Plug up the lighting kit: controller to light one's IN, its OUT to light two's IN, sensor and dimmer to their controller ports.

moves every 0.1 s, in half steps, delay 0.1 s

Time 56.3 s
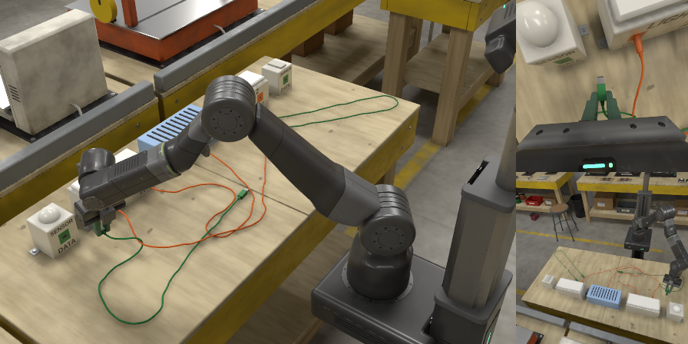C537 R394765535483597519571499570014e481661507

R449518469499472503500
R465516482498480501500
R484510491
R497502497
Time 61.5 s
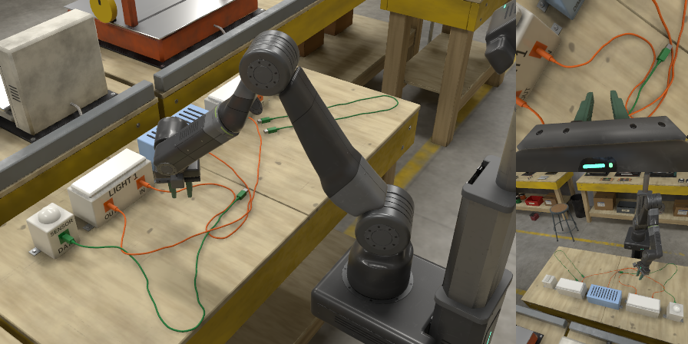C537 R449763573500597526600500498030e506641525

R597504550502536499500
R595508549500536500500
R589516546500536500500
R583524542499536498500
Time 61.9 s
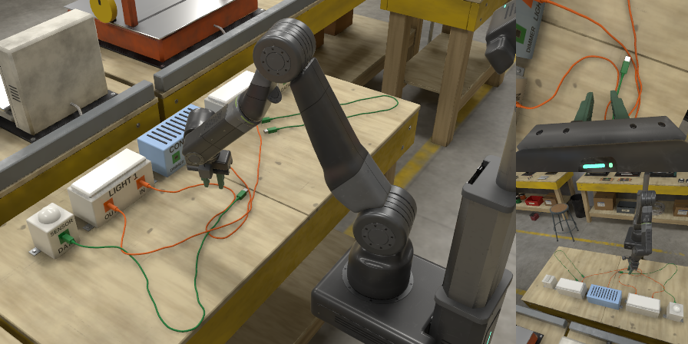C537 R469765584507597525596501471030e512639532

R566530532499530498500
R545530521500522500500
R523518510
R509506501500504500500
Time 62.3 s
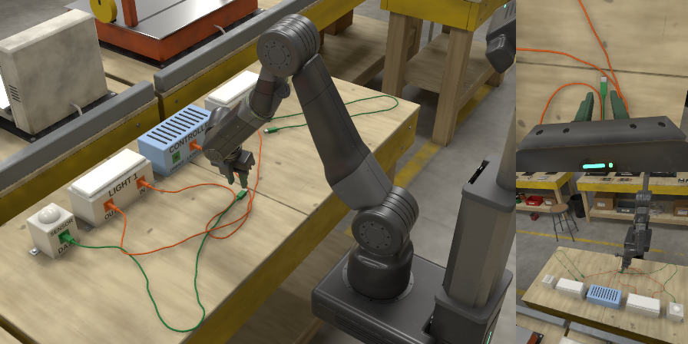C537 R481771590512597522588500453030e512641537

hold
hold
hold
hold
hold
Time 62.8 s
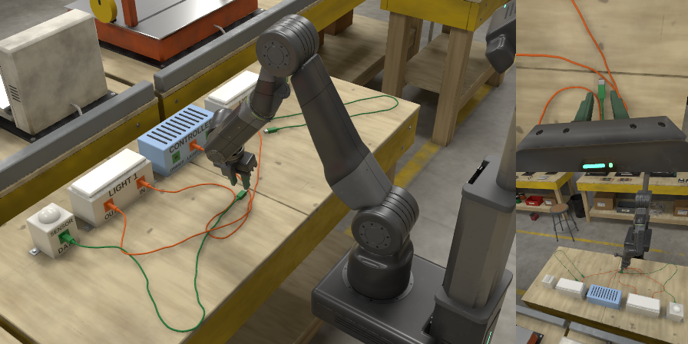C537 R482772590512597522588500452030e512641537

R501500497
hold
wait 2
R501512502502504499493
R501526504502506499500
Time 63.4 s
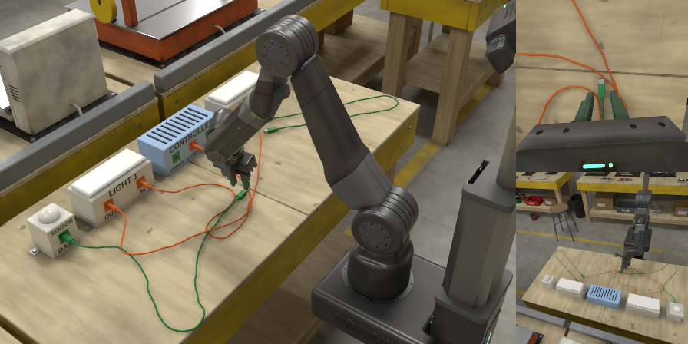C537 R482774590513597523587500451028e511642538

R501530502500506500500
R503524501
R502520499
R502520499
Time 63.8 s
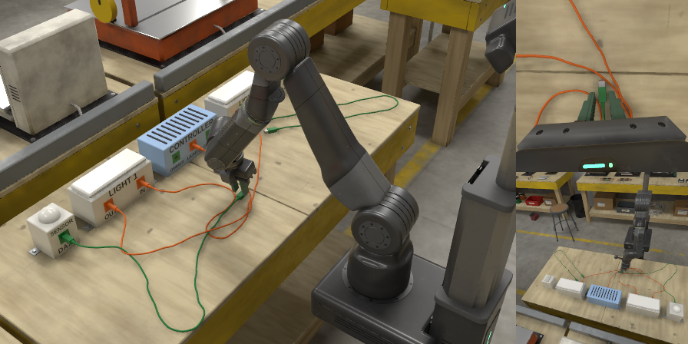C537 R482779591513597522586500449023e507645540

R502512499
hold
hold
R501498497500500500477
hold
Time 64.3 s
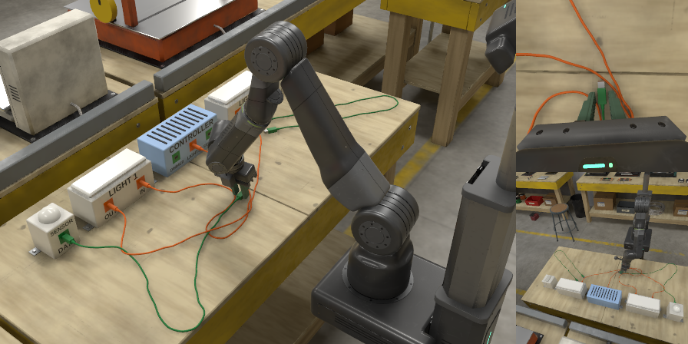C537 R482780591513597522586500449023e506646541

hold
hold
hold
hold
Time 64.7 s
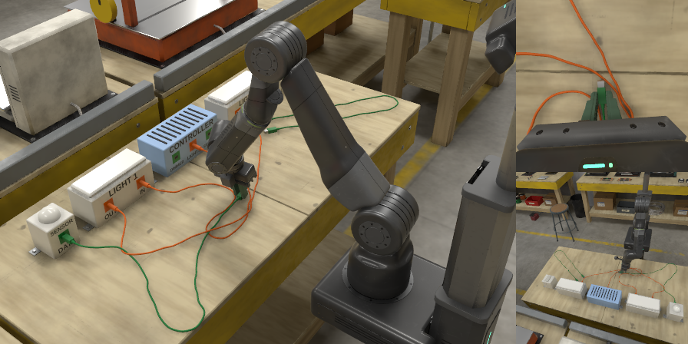C537 R482780591513597522586500449014e506646541

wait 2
R500486500500492500500
R501470502501484502500
R501456502501476502500
R500450504500470500500
R496452512502466499500
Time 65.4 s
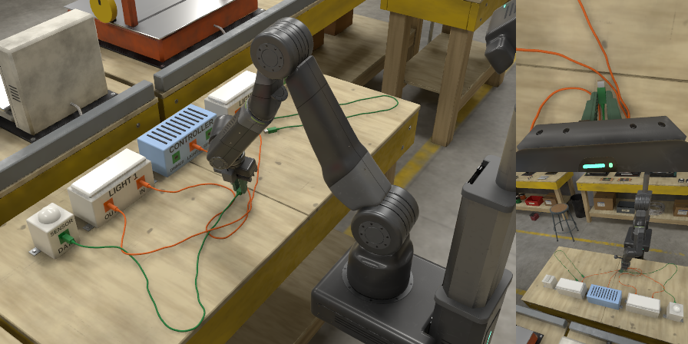C537 R481772591509597524593500464014e512641538

R495458519502464499500
R494466528500464500500
R493472537500466500500
R492482546500466500500
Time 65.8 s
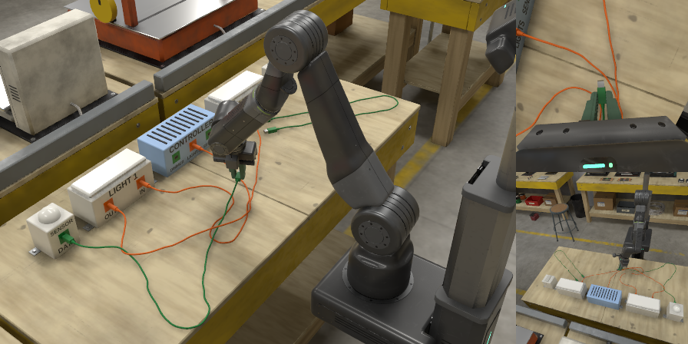C537 R480765597502597526600500490014e518638537

R490488551500464500500
R490494556500464500500
R489496558500464500500
R489498558500464500500
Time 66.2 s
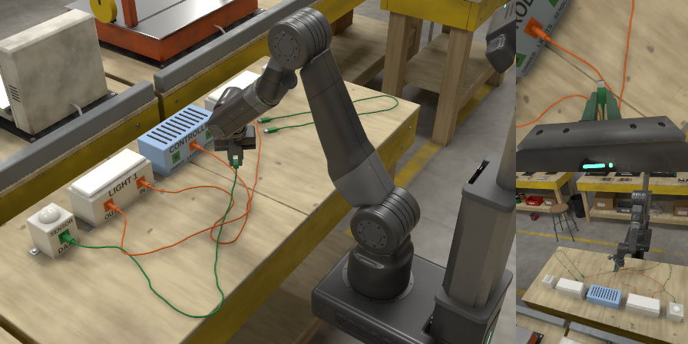C537 R477763609495597525599500517014e518640544

R489496558502464499500
R491496558503466501500
R490496556501466502500
R488498556500464500500
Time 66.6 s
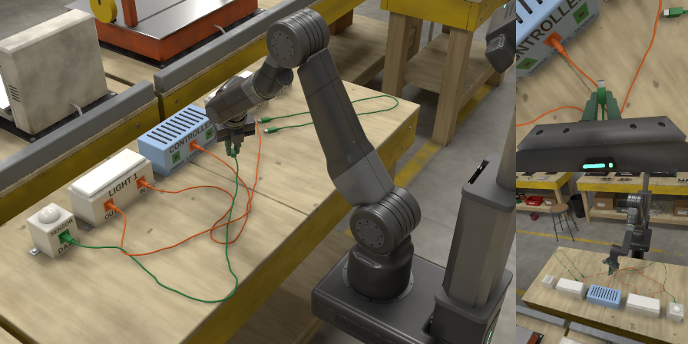C537 R475763622488596524591501542014e518644551

R486498557500464500500
R487502555500464500500
R487506555500464500500
R486512551502464499500
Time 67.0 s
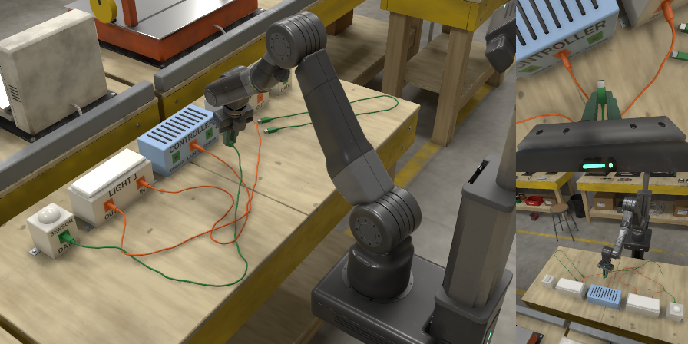C537 R472763633483597520578501562014e517649560

R484516545503466501500
R486516536501472502500
R489512526500480500500
R494506513500490500500
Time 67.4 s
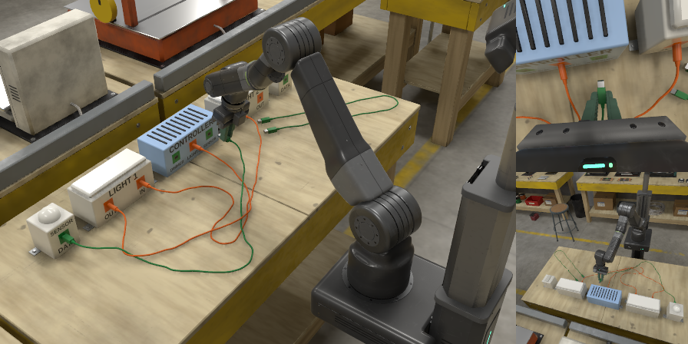C537 R468767643479597516561501579014e515656567

hold
hold
hold
hold
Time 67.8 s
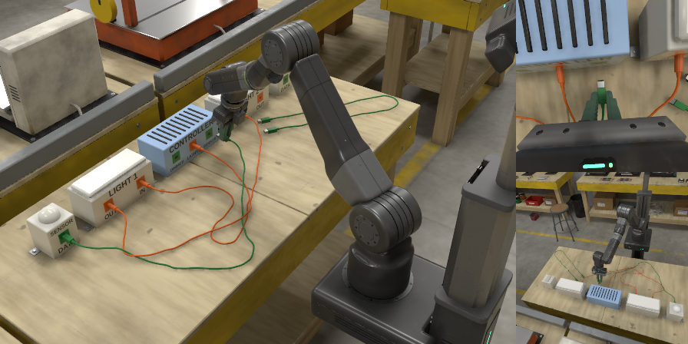C537 R468768644479596515560501580014e515656567

hold
hold
R500498496
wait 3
R487504510501498497500
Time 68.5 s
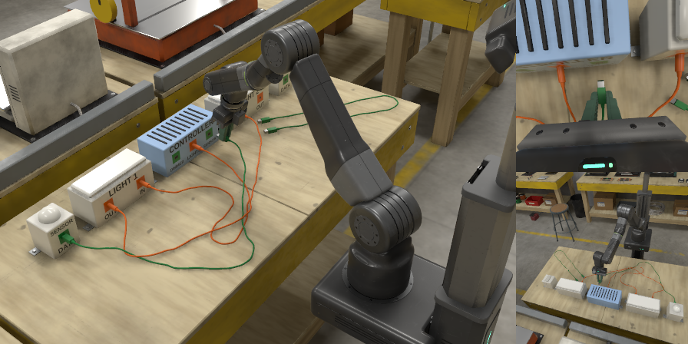C537 R468768644479596515560500580014e515656567

R473508519
R471510520
R478504515
R483498511
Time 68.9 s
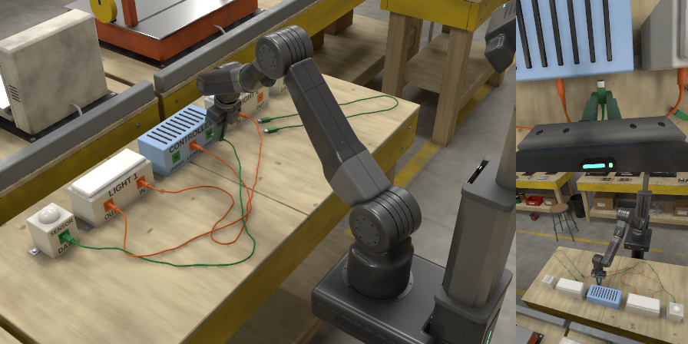C537 R462769648480597515560500580014e511661570

R485498510
R485498510501500502500
R485498510
R485498510503500503500
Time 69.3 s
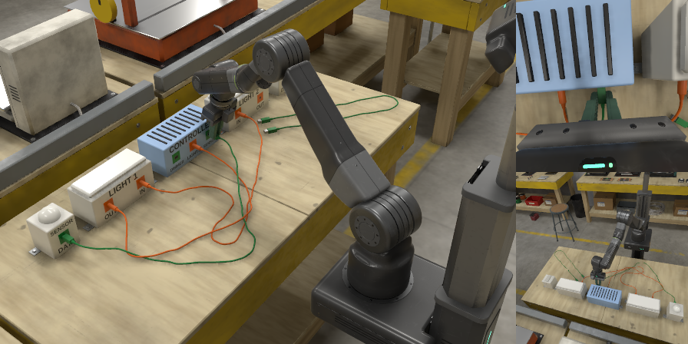C537 R460769650480597515560500580014e509664571

R481498512504500505500
R487498510
hold
hold
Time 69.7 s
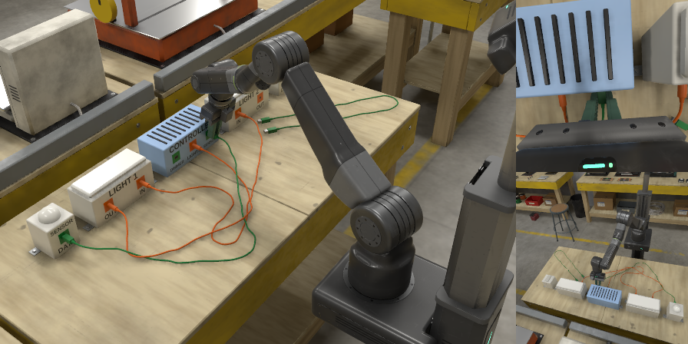C537 R459769650479597515560500580014e509665572

R493498505
R498498501503500503516
R498498501503500503500
hold
hold
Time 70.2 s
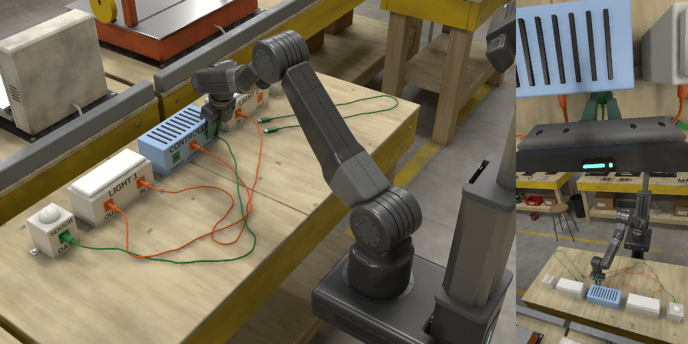C537 R458770651478596516559500580030e509664572

R504492494
R509472490500498500500
R512456487500492500500
R513458484500480500500
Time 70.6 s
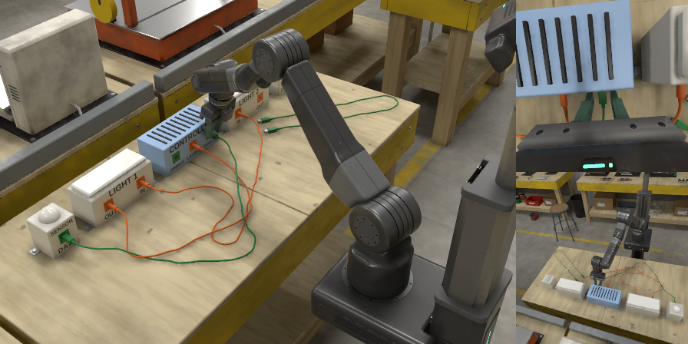C537 R460765649478596516557500582030e511661569

R512472480499468498500
R507486480499462498500
R505494481500462500500
R506500483500462500500
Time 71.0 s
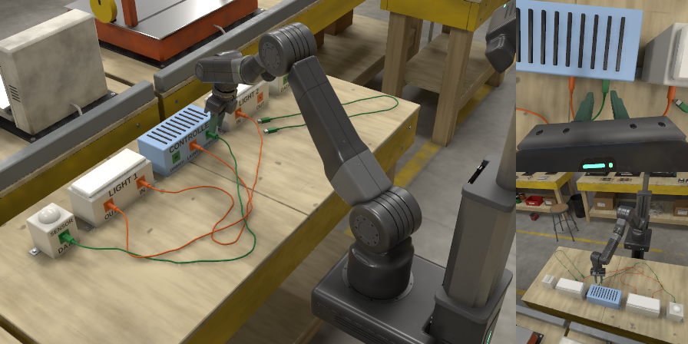C537 R462761646475596509534500594030e514658568

R506500483499462498500
R505502481499462498500
R505504481500462500500
R506504483500462500500
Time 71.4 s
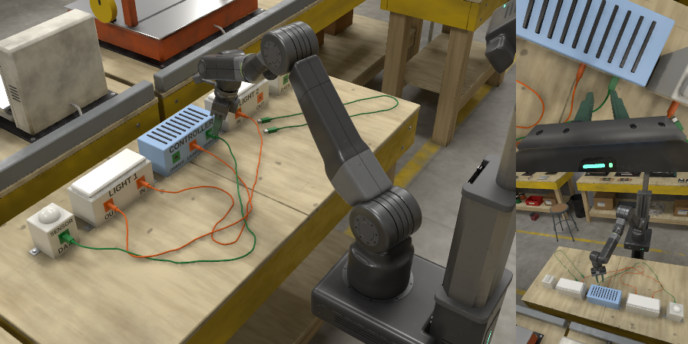C537 R463762643474597503510500600030e515658569

R504504483500462500500
R504506483500462500500
R504504483500466500500
R505502485500472500500
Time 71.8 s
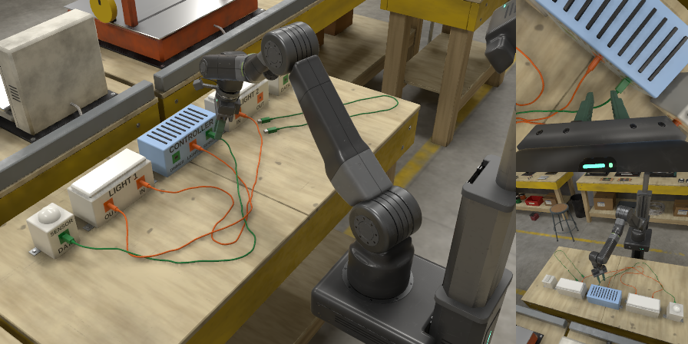C537 R463763639475597494479500598030e514659570

R503500490500480500500
R502500495500490500500
hold
hold
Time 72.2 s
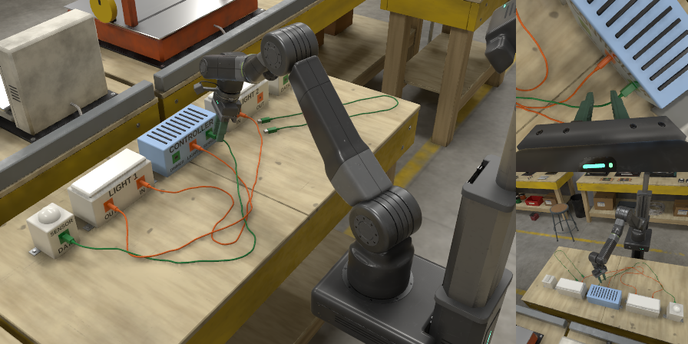C537 R464764638475597492469500595030e514659570

hold
B500497500
B500488500
B499475500
B499461500
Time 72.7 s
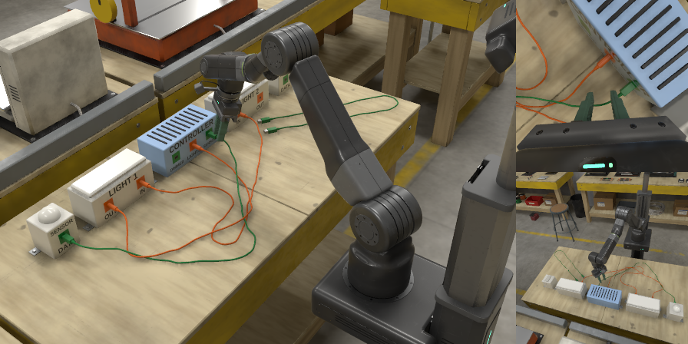C537 R466763641475597492470500595030e517659574

B499451500
B499443501
B498439501
B498437501
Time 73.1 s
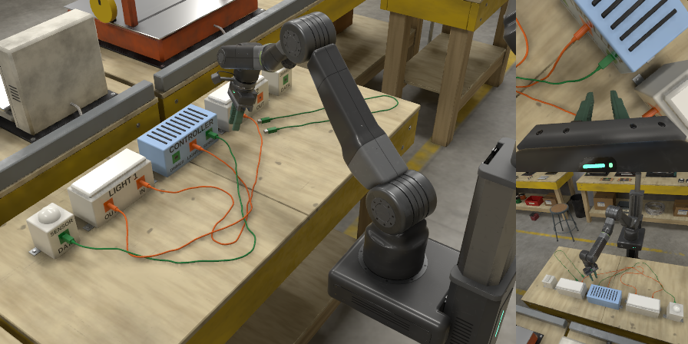C537 R481764660475597492469500595030e532659593

B498438500
B499442500
B499449500
B499459500
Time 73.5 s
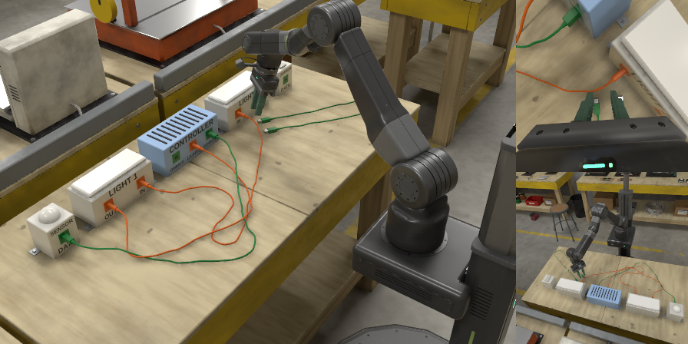C537 R497764680475597492469500595030e548659613

B499471500
B499484500
hold
hold
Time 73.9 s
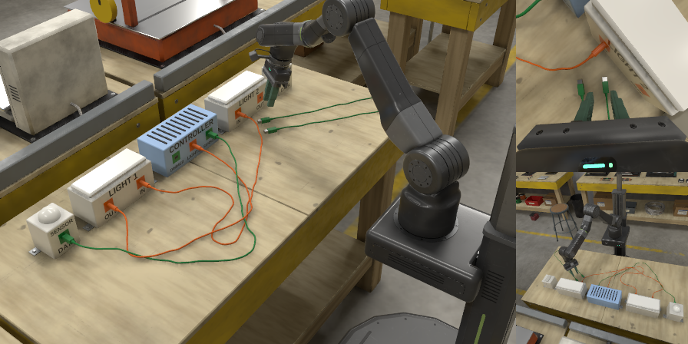C537 R502764686475597492469500595030e553659619

hold
hold
hold
hold
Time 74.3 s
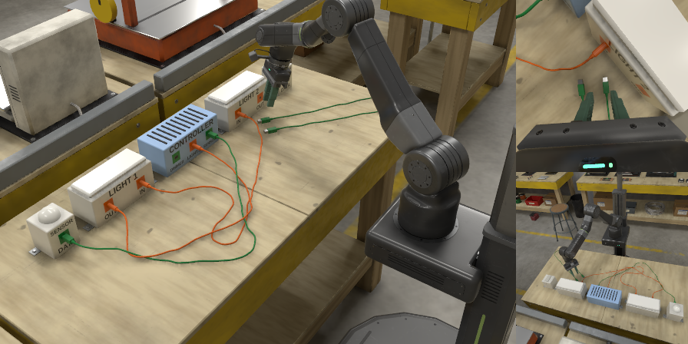C537 R502764686475597492469500595030e553659619

hold
R496522501
R493546503500498500500
R491562504500496500500
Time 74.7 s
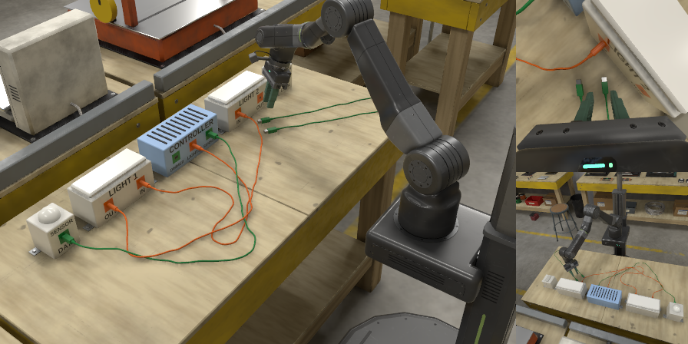C537 R501770687475597492468500595030e551662621

R493562503
R496554501500498500500
R497538499
R499520498
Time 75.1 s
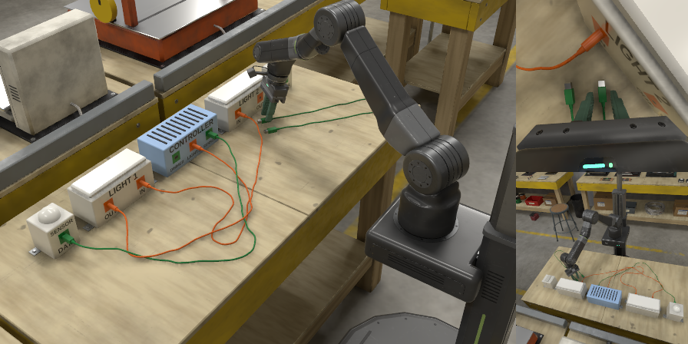C537 R500781688476597491467500594030e548669625

hold
hold
R502496499500500500470
hold
hold
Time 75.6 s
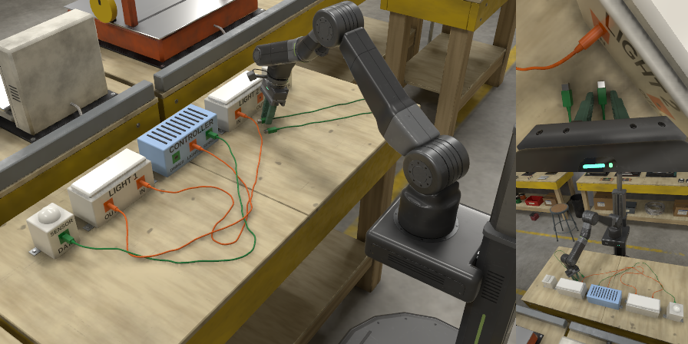C537 R500781688476597491467500594030e548669625

hold
hold
hold
hold
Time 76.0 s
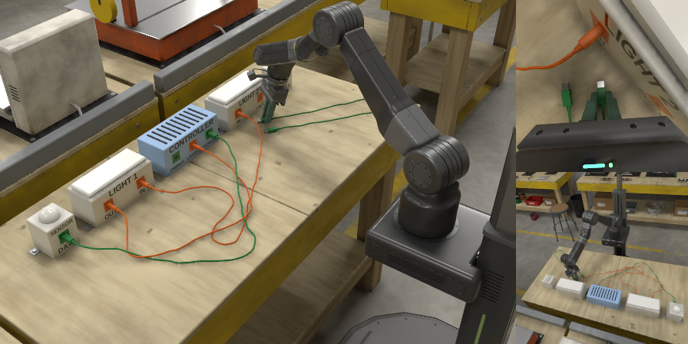C537 R500781688476597491467500594014e548669625

hold
R499478498502508499500
R500458500503518501500
R506440504503526501500
R513436512500532500500
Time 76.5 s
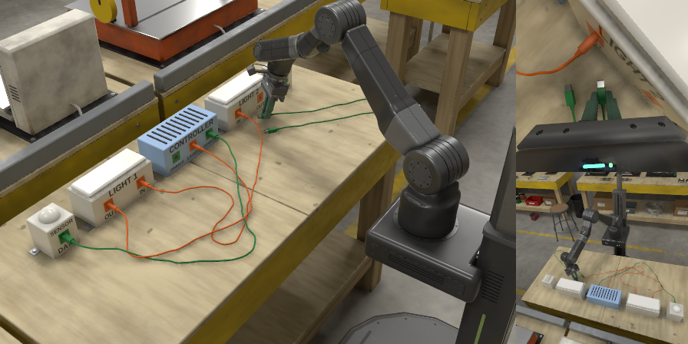C537 R501772689474597496482499598014e550664622

R522444523500536500500
R533458534500538500500
R546474546500538500500
R556486555500536500500
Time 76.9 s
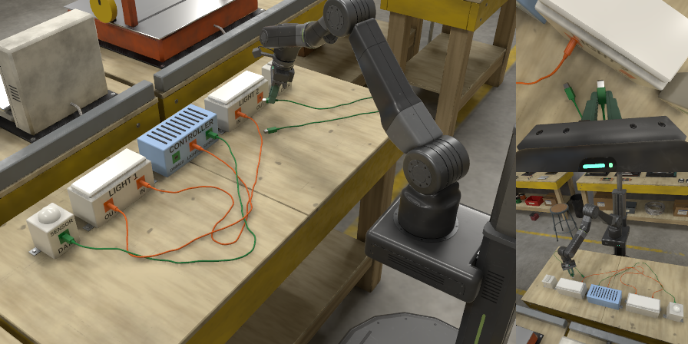C537 R507764696474597502506500600014e555660621

R561494562500536500500
R563496561500536500500
R563498561500536500500
R561498562502536499500
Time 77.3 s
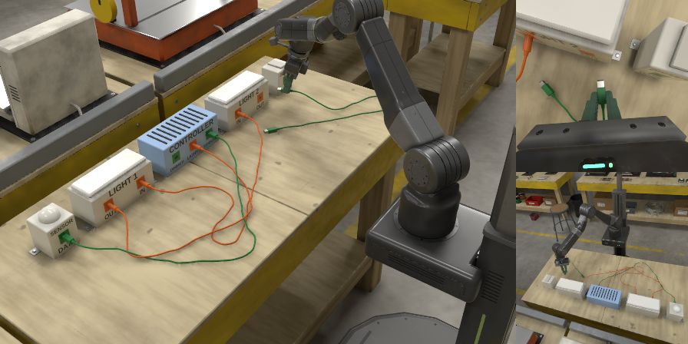C537 R522764711476597509536500593014e561662627

R557502561501536497500
R547508559500536500500
R535514551500528500500
R524512538502520499500
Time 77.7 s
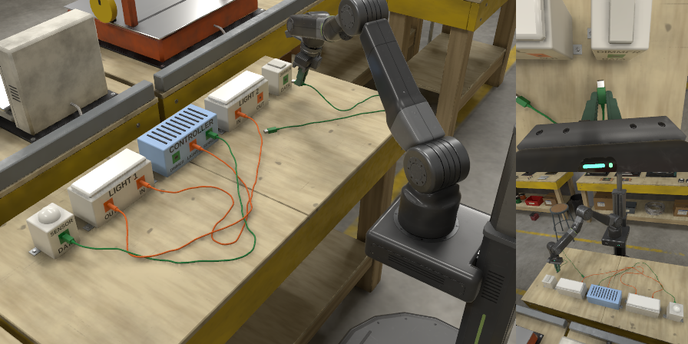C537 R531766723479597514555500583014e565667634

R509506518502512499500
hold
R501498497
hold
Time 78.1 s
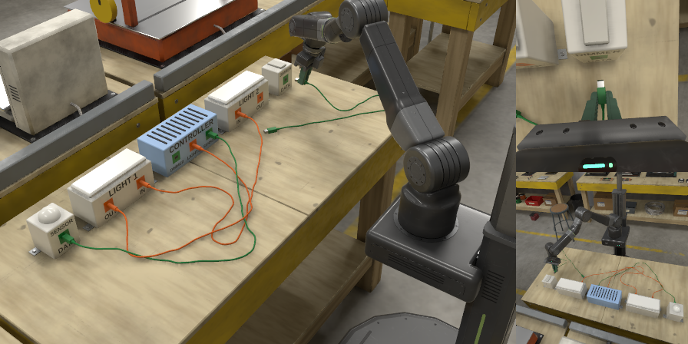C537 R532767725480597516560499580014e565669635

R497500499
R486508508
R473516519498500501500
R469514521
R474510517501498502500
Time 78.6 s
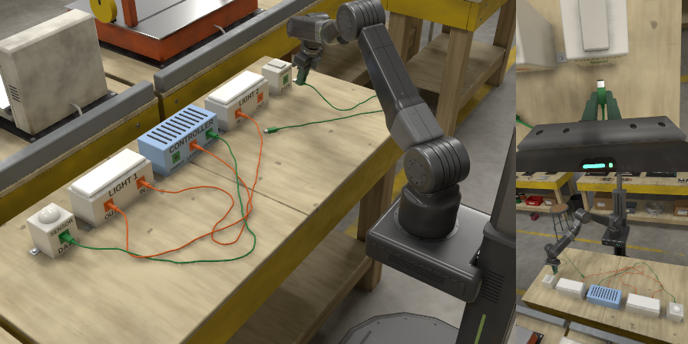C537 R528770728480597515560500580014e562675638

R479502513
R481498512
R484498508
R486498508
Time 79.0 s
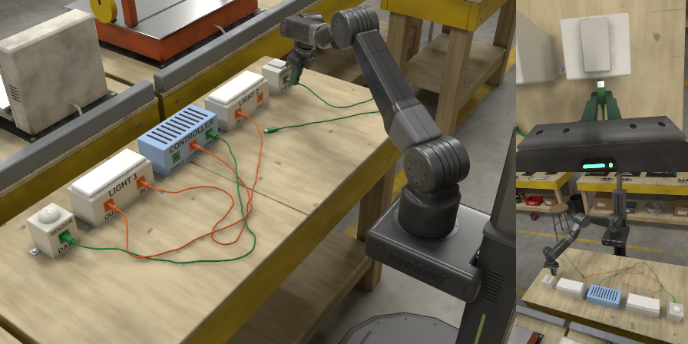C537 R523770732479597515559500581014e560679640

R488498507
R485498510501500502500
R485498510503500503500
R483498511
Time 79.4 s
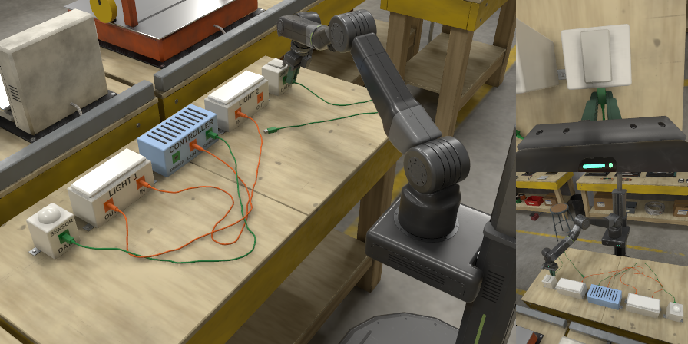C537 R522770733479597514559501581014e559682641

R485498510504502505500
hold
R488498509506500504500
hold
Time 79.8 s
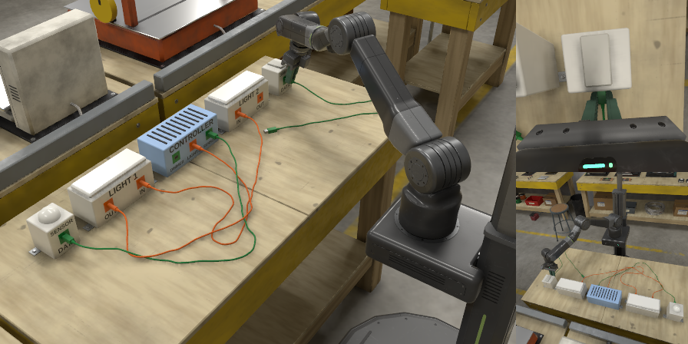C537 R521770734479597515559501580014e558683641

hold
R493498503
R498498501504500505516
R499498498
hold
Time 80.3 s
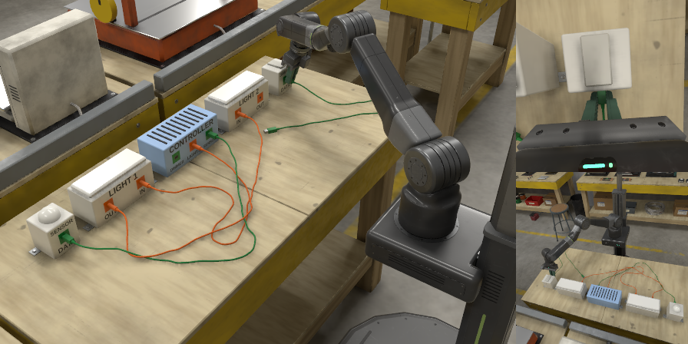C537 R521770734478596515559501580014e559682641

hold
hold
hold
R503494497
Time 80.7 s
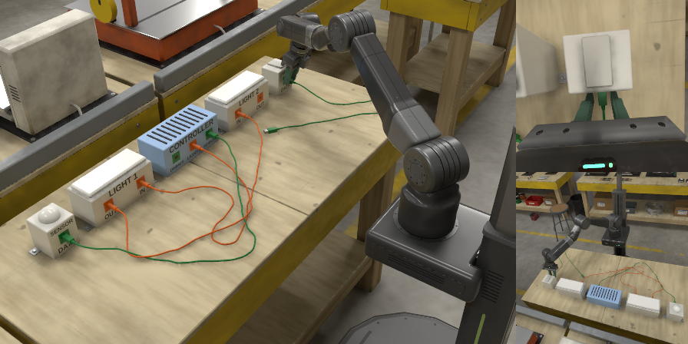C537 R521770734477596516559501581030e559681640

R506476493
R509458486500498500500
R504450462499488498500
R495458439499476498500
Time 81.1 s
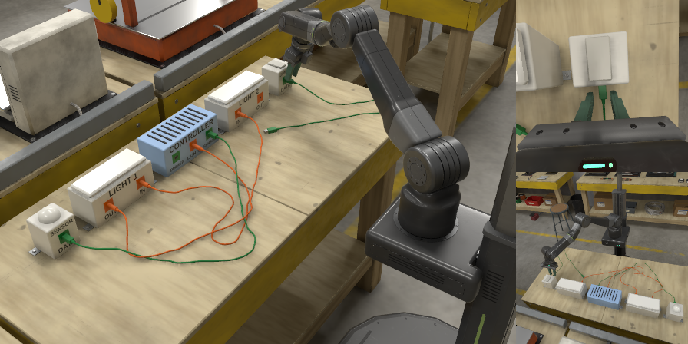C537 R522764730477596515556501583030e561675637

R485476424500470500500
R479496420500468500500
R477506419499466498500
R477506421499464498500
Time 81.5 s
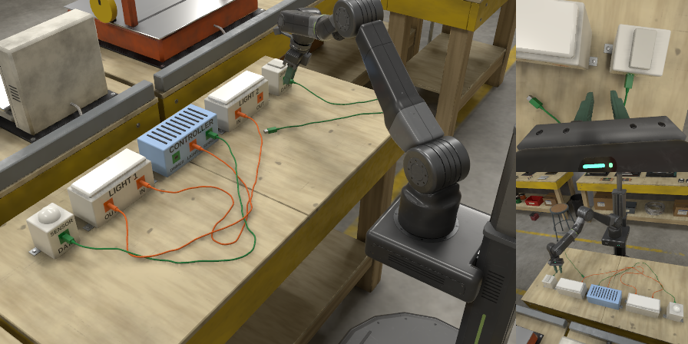C537 R517762712474596508532500595030e560664629

R477504421500464500500
R478506418500466500500
R477506419500466500500
R477506421499466498500
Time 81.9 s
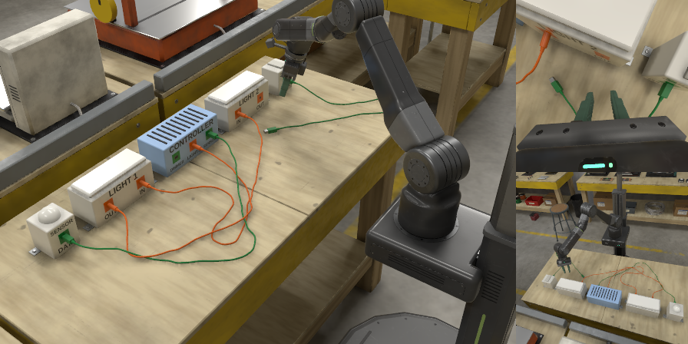C537 R512763695473596502506500600030e559658622

R479508420499466498500
R481512424500466500500
R483520429500466500500
R485526435499466498500
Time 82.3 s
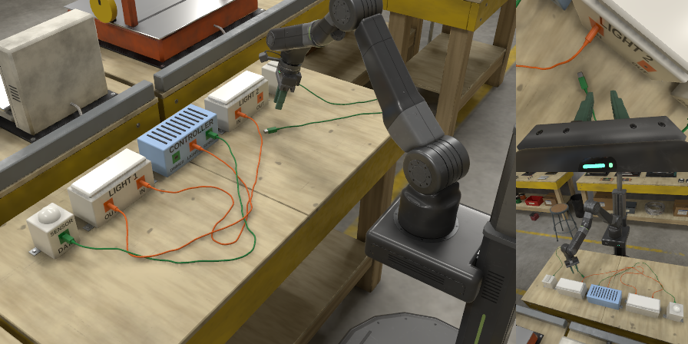C537 R508767679475597495481500598030e556654616

R489528446500472500500
R493524462500480500500
R499514481500490500500
R500504494
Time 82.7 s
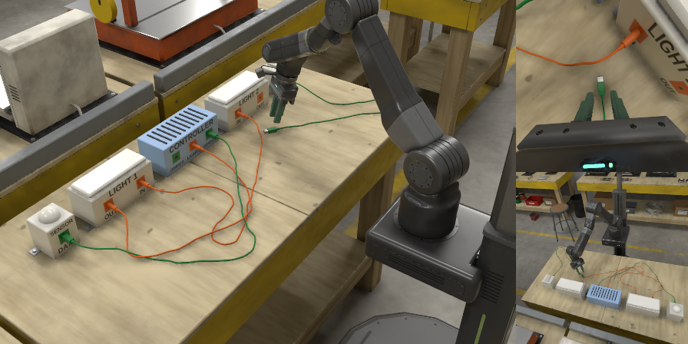C537 R507772673476597492469500595030e554655614

hold
hold
R497518499500498500500
R495538498
R492544497
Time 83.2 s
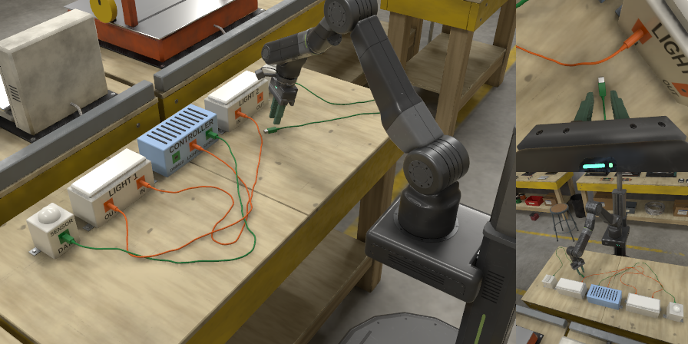C537 R506776673476597491468500595030e552657616

R494536496500498500500
R497520497
R499506498
hold
